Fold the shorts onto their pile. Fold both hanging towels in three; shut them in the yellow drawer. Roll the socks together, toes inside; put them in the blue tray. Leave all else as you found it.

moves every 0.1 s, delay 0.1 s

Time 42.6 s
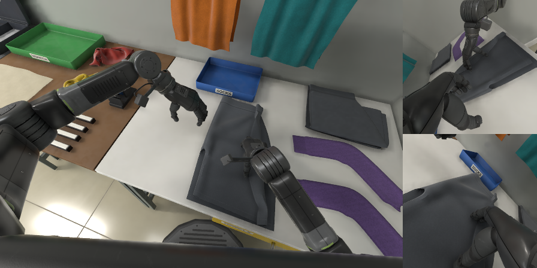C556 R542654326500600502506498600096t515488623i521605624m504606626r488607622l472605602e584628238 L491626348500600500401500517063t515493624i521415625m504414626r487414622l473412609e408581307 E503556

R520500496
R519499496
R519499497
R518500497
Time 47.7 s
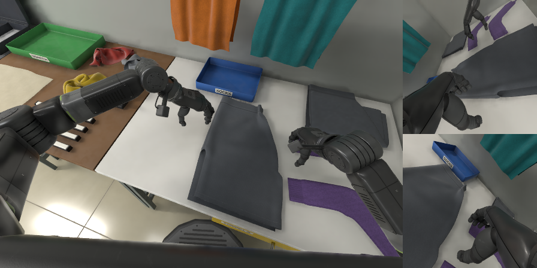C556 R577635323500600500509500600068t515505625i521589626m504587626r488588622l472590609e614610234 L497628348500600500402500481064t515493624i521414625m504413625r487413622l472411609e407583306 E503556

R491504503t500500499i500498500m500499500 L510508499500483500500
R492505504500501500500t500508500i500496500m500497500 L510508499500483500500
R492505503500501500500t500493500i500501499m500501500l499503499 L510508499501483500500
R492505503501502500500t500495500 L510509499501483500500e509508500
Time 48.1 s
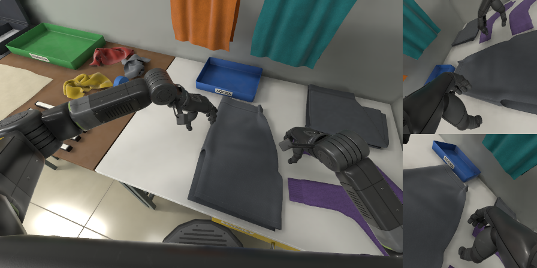C556 R574637325500600500511500599058t515512624i521585626m504585625r488587622l473587610e610613237 L502631348500600500410500456064t515493624i521414625m504413625r487413622l473411609e410586305 E503556

R491506503 L510510499500483500500
R491507504500501500500 L510510499500483500500
R490509504500502500500 L511514499500483500500
R489510505500503500500 L511516499500483500500
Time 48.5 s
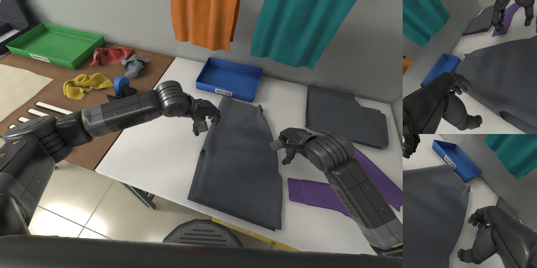C556 R570640326500600500513500599064t515508624i521586625m504586625r488587622l472588610e607616238 L507636348500600500424500435064t515493624i521414625m504413625r487413622l473411609e414590305 E503556

R489513505 L511520498500483500500
R490515504500502500500 L510522499501484500500
R493517503500502500500 L507523499501486500500
R496518501500502500500 L504522499500488500500
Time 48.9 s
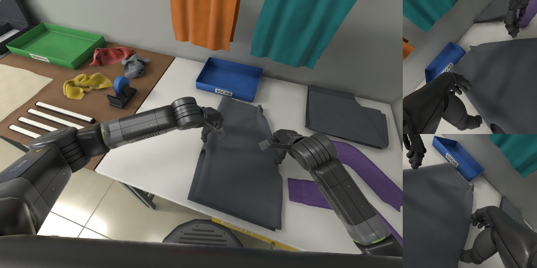C556 R566646328500600500517500599064t515508624i521586625m504586625r488587622l472588610e602620240 L511645348500600500442500418064t515493624i521414625m504413625r487413622l473411609e422598303 E503556

R498517500 L501519499500493500500
R498516499 L500517499
R499511500 L499512500
R499507500 L499507500
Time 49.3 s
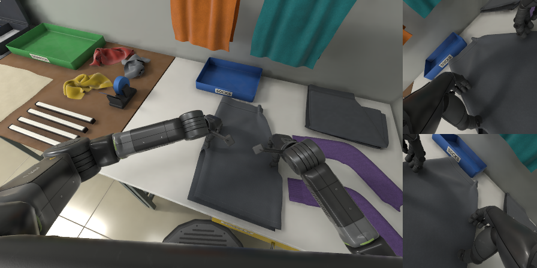C556 R565654329500600500518500598064t515508624i521586625m504586625r488587622l472588610e599621238 L513653347500600500452500412064t515493624i521414625m504413625r487413622l473411609e425604300 E503556

L499504500t500501500
hold
R500502500
Ri501501501 Li501499500
Rt500501500i501499501l500503499 Lt500499500i501500500m500501500r499501500l500499500
Rt500506500i500494500m500495500r500495500l500498499 Lt500494500i500505500m500505500r499505500l500503500
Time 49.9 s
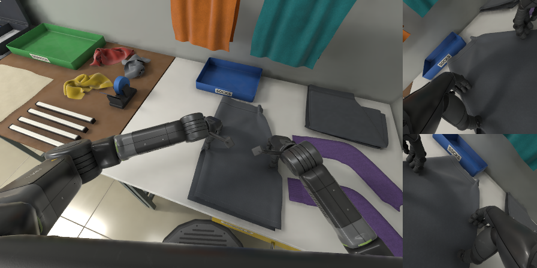C556 R565655329500600500518500598064t515507624i521586625m504586625r488587622l472588610e599621238 L513655348500600501452501412064t515493624i521414625m504414625r488413621l473411609e426604300 E503556

Ri500496500 Ll500503500
Rt500506500i500495500m500495500r500495500l500497500 Li500505500m500505500r500505500l500502500
Rt500505500i500495500m500495500r500495500l500495500 Lt500495500i500505500m500505500r500505500l499499499
Rt500505500m500495500r500495500 Lt500495500i500505500m500505500r500505500l499497498
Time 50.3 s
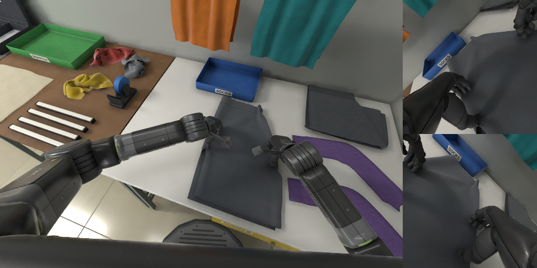C556 R565655329500600500518500598058t515510624i521583625m504582625r488583622l473585609e599621238 L513655348500600501452501412057t515490624i521418625m504417625r488418621l473417611e426604300 E503556

Rt500505500i500495500m500495500r500495500l500496500 Li500505500m500505500r500505500l499494498
Rt500505500i500495500m500495500r500495500l500496500 Lt500495500i500505500m500505500r500505500l499492498
Ri500495500m500495500r500495500l500496500 Li500505500m500505500r500505500
Rt500505500i500495500m500495500r500495500l500496500 Lt501495500i500505500m500505500r500505500
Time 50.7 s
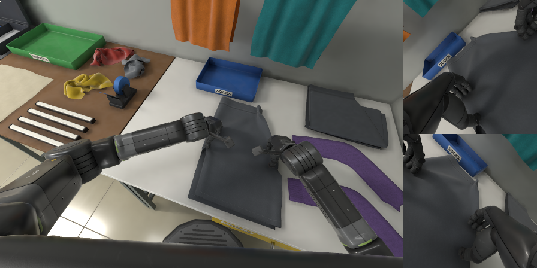C556 R565655329500600500518500598051t515512624i521579625m504576625r488576622l473579609e599621238 L513655348500600501452501412050t514488624i521422625m504422625r488423621l473415610e426604300 E503556

Rt500505500i500495500m500495500r500495500l500496500 Lt501495500i500505500m500505500r500505500
Rt500505500i500495500m500495500r500495500l500496500 Li500505500m500505500r500504500
Rt501505500i500494500m500495500r500495500l500496500 Lt500495500i500506500m500505500r500505500
Rt501506500m500495500r499495500l500495500 Lt500495500i500506500m500505500r500505500
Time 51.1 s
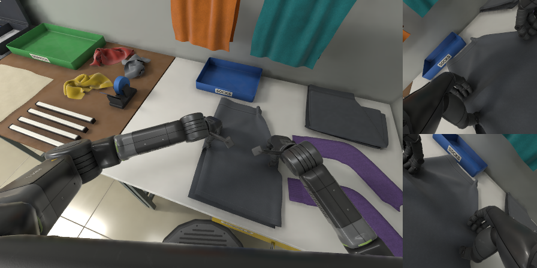C556 R565655329500600500518500598044t514515624i522576626m504570625r488570622l473574609e599621238 L513655348500600501452501412043t515485624i521427626m504428625r488429621l472410609e426604300 E503556

Ri499494500m500495500r499495500l500495500 Li500506500m500505500r500505500
Rt500506500i499494500m500495500r500495500l500495500 Lt501495500i500507500m500505500r500505500
Rt500506500i499494500m500495500r500495500l500495500 Lt501495500i500507500m500505500r500505500
Rt500506500i500493500m500494500r500495500l500495500 Lt501495500i500507499m500505500r500505500
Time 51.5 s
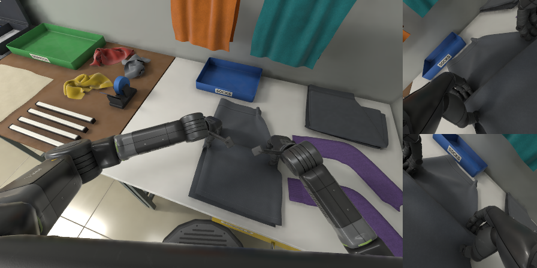C556 R565655329500600500518500598035t515518625i521571626m504565626r487564622l472568609e599621238 L513655348500600501452501412035t514483624i521432626m504433625r488434621l472410609e426604300 E503556

Rt500507500i500493500m500494500r500495500l500494500 Lt500494500i499508499m500505500r500505500
Rt500507499i500492499m500494499r500494500l500494500 Lt500494500i499508499m500505500r500505500
Rt500508499i500492499m500494499r500494500l500494500 Lt500494500m500505500r500505500
Rt500507500i500493500m500494500r500494500l500494500 L497503500t500493500i500506500m500505500r500505500
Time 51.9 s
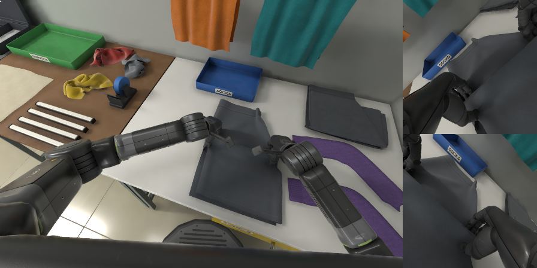C556 R565655329500600500518500598023t515523625i521564626m504559626r487557622l472561609e599621238 L513655348501600500452501412025t515479625i521439626m504439625r488440622l472410609e426604300 E503556

Rt500506500i499494500r500494500l500494500 Lt500492500i500506500m500505500r500505500
R501501499t500507500i499493500m500495500r500494500l500494500 L497502500t500492500i500507500m500506500r500505500
R501501499t500508499i499492499m500494499l501494500 L498501501t500491499i500508499m500506500r500506500
R501501500t500509499i500492498m500494499 L498501501t500490499i500509498m500506500r500506500
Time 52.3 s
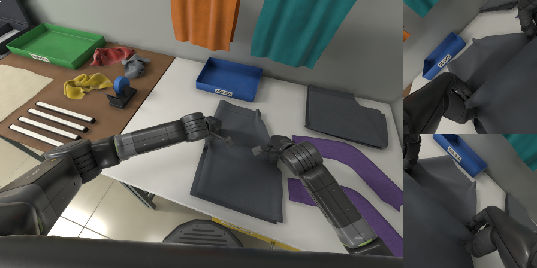C556 R565655329500600500518500598013t515528625i521557626m504553626r487550622l472553610e599621238 L513654348500600500452501412015t515475625i521444627m504445626r488446622l472410609e426604300 E503556

Rt500504499i500491498m500494499 Lt500495499m500506499r500506499
Rt500510498i500494498m500497498 Lt501491498i499507498m500502499
Rt502523493i499488495m500494496 Lt502478494i498512495m500505497
R500501499t503535486i498482492m501491494 Lt504466487i497518492m501508495l500501500
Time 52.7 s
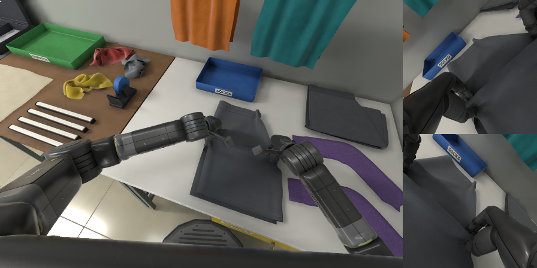C556 R565654329500600500518500598007t515529625i522552626m504550626r487547622l473549610e599621238 L513654348500600500452500412009t515474625i522449626m504450626r488452622l472410609e426604300 E503556

R501499499t504540482i497480490m501489494 L497499500t505461483i497522490m501510495
R501495499501500499500 L497496500501500500500l500501500
R501489499502500499500m499488494 L497490500502500499500l500502501e495496502
R501483499503500499500 L498483500503500498500t504463483m501510495e493494503
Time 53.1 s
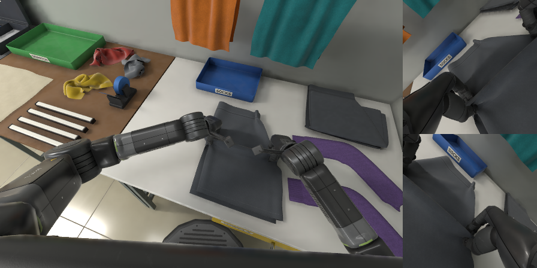C556 R565654329500600501518499598003t516534624i522552626m507551626r487547622l473549610e599621237 L513653347500600501452501412004t515469625i522450625m504450625r488452622l472411609e426604300 E503556

R500479499504500499500 L497478500504500498500i497522489
R500477499504500499500 L497477500504500498500t504463483l501499500
R500476498504501499500 L498476500504500498500
R500477499504500499500e505496502 L498476500504500498500
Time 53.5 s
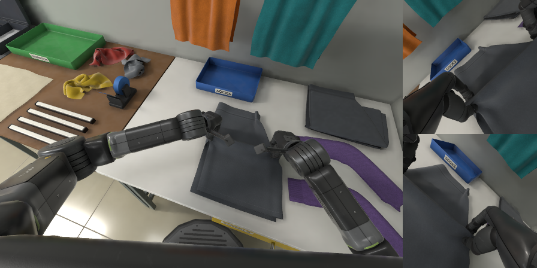C556 R565646329501600506518494598003t516534624i522552626m507551626r487547622l473549610e600621237 L513646347504600506452507413003t516469625i521450626m508450626r488452622l472413610e423602300 E503556

R500478499504500499500e506496503 L498477500504500498500
R500480499504500499500 L498480500503500499500
R500485499503500499500 L497485500502500499500
R500490500 L498490500
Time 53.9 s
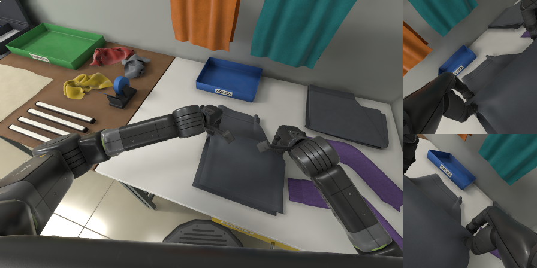C556 R565637329502599512518488598003t516534624i522552626m507551627r487547622l473549610e602620238 L513637347506599511452513413003t516469625i521450626m508450626r488452622l472412610e421600301 E503556

L498495500
R500498500
hold
hold
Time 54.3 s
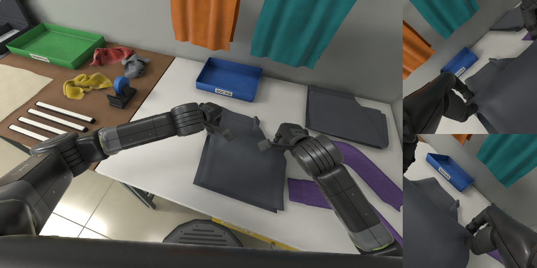C556 R565634329503599513518486597003t516534624i522552626m507551627r487547622l473549610e602619239 L513634347507599512452514413003t516469625i521450626m508450626r488452622l472412610e421600301 E503556

hold
R500495499501500500500 L498495500501500500500
R500490499502500500500 L498490500502500499500
R500482499504499499500 L498481500504500498500
R500475499506499499500 L498474500506500497500
R500469499508499498500 L498468500507500496500e494492504
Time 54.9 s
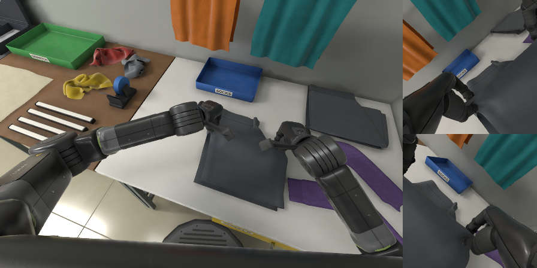C556 R565631329503599517518483597003t516534624i522552626m507551627r487547622l473549610e602619239 L513631347508599515453517414003t516469625i521450626m508450626r488452622l472412610e420599301 E503556

R500465500509499498500 L498465499508500496500e494490505
R500465500509498498500 L498465499508500496500
R501468501508498499500 L498467500508500496500
R500476502506499499500 L498469500508500496500
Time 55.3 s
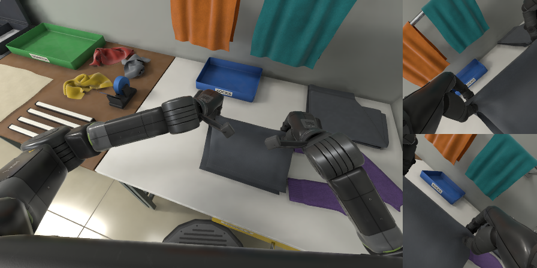C556 R565617329505596529515471594003t517534624i522552626m507551627r487547622l473549610e604618241 L513617347514596525454529416003t516468625i521450626m508450626r488452622l472412610e418596303 E503556

R500487501 L498472500507500496500
R500496500501500500500 L498482500505500497500
R500499500
hold
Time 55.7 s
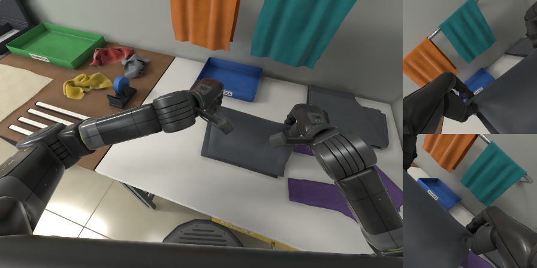C556 R565611330505594534514466593003t517535624i522553626m507551627r487547622l473549610e605617243 L513606348519592535456540419003t516468624i521449626m508450626r488452622l472412610e417595303 E503556

hold
hold
hold
hold
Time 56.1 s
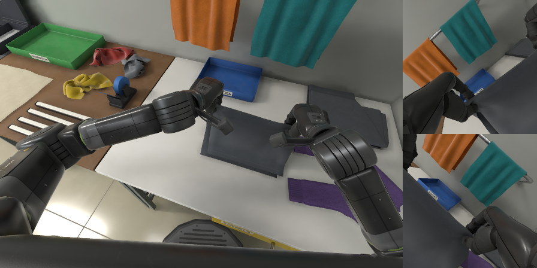C556 R565611330505594534514465593003t517535624i522553626m507551627r487547622l473549610e605617243 L513606348519592535456540420003t516468624i521449626m508450626r488452622l472412610e417595303 E503556

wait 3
R499498502501499500500 L498498501
R499495506503498500500 L497495502501499500500
R500490512505497499500 L497491504503498499500
R500486517507496499500 L497488505505497498500
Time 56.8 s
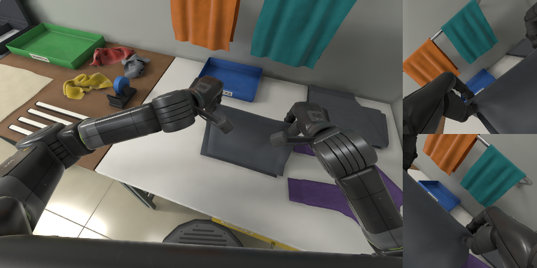C556 R565609332504593537512463592002t517535624i522553626m507551627r487547622l473549610e605617243 L512605348519591536457541420003t516468624i521449626m508450626r488452622l472412610e417595304 E503556

R499483521508495499500 L496485506506496497500
R498480524510494500500 L495483506507496496500
R498478525510493500500 L495482506507496496500m497511494e499497501
R498477524511493499500 L495481506507495497500
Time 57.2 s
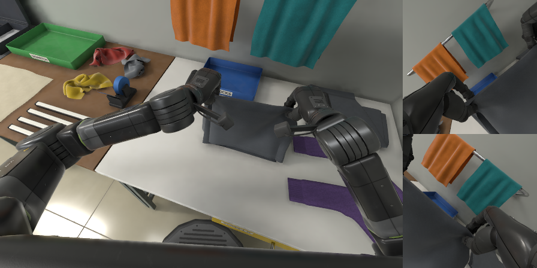C556 R565602342502587548505452587002t517535624i522553626m507552627r487547622l473549610e606615247 L511598351521587545463550421003t516468624i521449626m508450626r488452622l472412610e417595303 E503556

R498476523511493500500 L495480505508494497500
R498476523510493500500 L495479503509493497500
R498475522510493501500 L495479503509493497500
R497475521510493501500e507490512 L495480503508493497500
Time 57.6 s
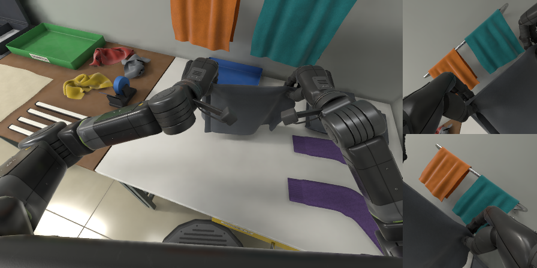C556 R564592352497580560496440580002t517535624i522553626m507552627r487547622l473549610e608612253 L509590354520580557473560425003t515468624i521449626m503450626r488452622l472412610e418594304 E503556

R498476518509493501500e507490511 L496481502508493497500
R498479515508494501500e505492510 L496483501507493498500
R498484511506496501500e503495507 L496488501505495499500
R499489507504498500500e501496504 L497492500503497499500
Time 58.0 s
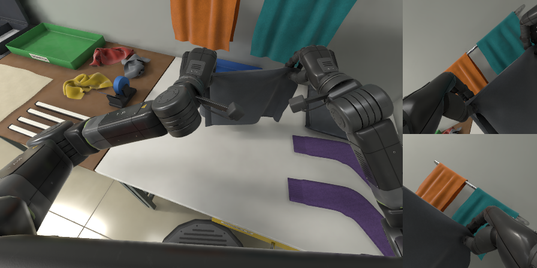C556 R563583360490572569490431571002t517535624i522553626m507552627r487547622l473549610e611609257 L508582356516573567482569430003t515468624i521449626m503450626r488452622l472412610e421595305 E503556

R500494503502499500500e501498501 L497495499502499499500
hold
hold
R500498499 L498499499
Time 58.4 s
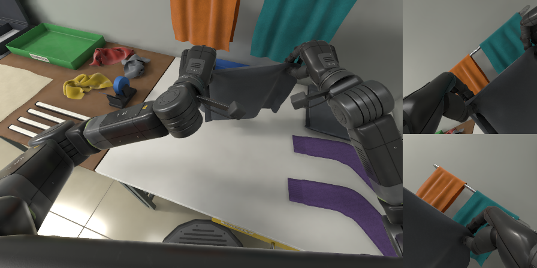C556 R563581362489571570489429570002t517535624i522553626m507552627r487547622l473549610e611608259 L507581356516571569484570431003t515468624i521449626m503450626r488452622l472412610e422595305 E503556

hold
hold
hold
hold
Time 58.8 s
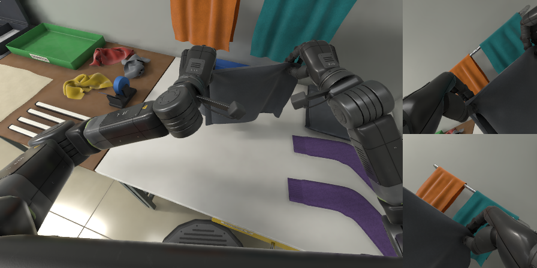C556 R563581362489570570489429570002t517535624i522553626m507552627r487547622l473549610e611608259 L508581356516571569484571431003t515468624i521449626m503450626r488452622l472412610e422595305 E503556

hold
hold
hold
hold
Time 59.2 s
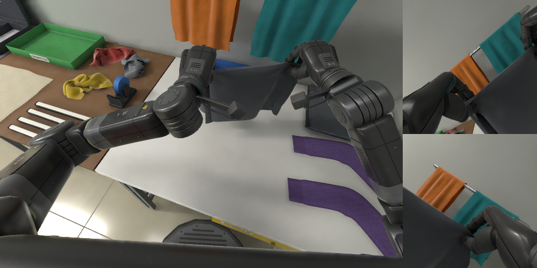C556 R563581362489570570489429570002t517535624i522553626m507552627r487547622l473549610e611608259 L508581356516571569484571431003t515468624i521449626m503450626r488452622l472412610e422595305 E503556

hold
hold
hold
hold
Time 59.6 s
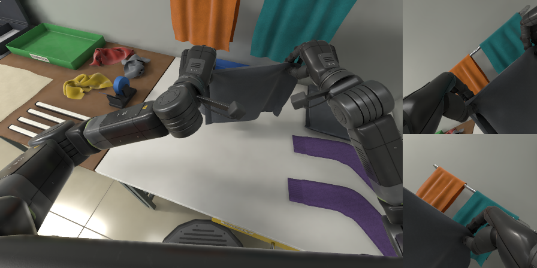C556 R563581362489570570489429570002t517535624i522553626m507552627r487547622l473549610e611608259 L508581356516571569484571431003t515468624i521449626m503450626r488452622l472412610e422595305 E503556

hold
hold
hold
hold
